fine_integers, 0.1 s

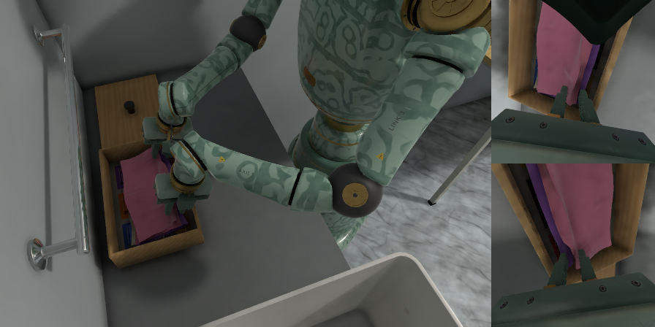R 553 -13 76, 32 -16 -93, 94 -3 33, 22. L 559 162 77, 32 -10 -94, -95 4 -32, 22. Base. Camera 540 583 782, -21 -55 -81, -94 35 -1
55301,-1329,7583,20299,19165,1865,2166,55884,16169,7694,-20242,21349,-4418,2231,0,0,0

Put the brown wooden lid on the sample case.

54894,-1234,9046,20513,19444,1385,2166,55444,16170,9054,-20554,21622,-3987,2231,7,-5,1
